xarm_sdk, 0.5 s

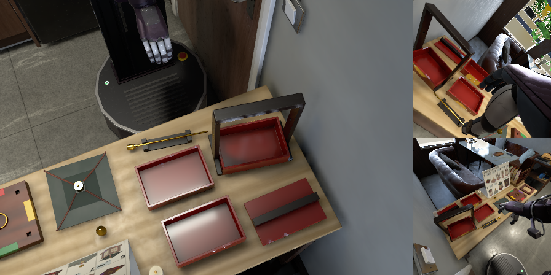R 433 -17 354, 3 0 -100, 100 0 3, 63, tips 13 1 105, 18 75 106, 3 78 105, -10 78 102, -24 80 90. Base. Camera 1064 -157 1301, -36 14 -92, 38 92 0
arm.set_servo_cartesian([432.7, -17.1, 354.3, 178.2, -0.2, 89.9])
arm.set_gripper_position(663)
arm.move_thumb(12.7, 1.2, 104.5)
arm.move_index(17.7, 75.4, 105.5)
arm.move_middle(3.3, 77.9, 105.3)
arm.move_ring(-10.5, 78.2, 102.2)
arm.move_little(-23.8, 79.6, 89.7)
base.move(0.0, 0.0, 0.0)

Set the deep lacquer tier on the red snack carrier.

arm.set_servo_cartesian([559.2, -38.1, 326.0, 171.6, -0.5, 90.5])
arm.set_gripper_position(281)
arm.move_thumb(12.6, 20.9, 104.6)
arm.move_index(17.7, 59.5, 105.6)
arm.move_middle(3.4, 61.8, 105.4)
arm.move_ring(-10.5, 62.2, 102.3)
arm.move_little(-22.8, 60.5, 91.8)
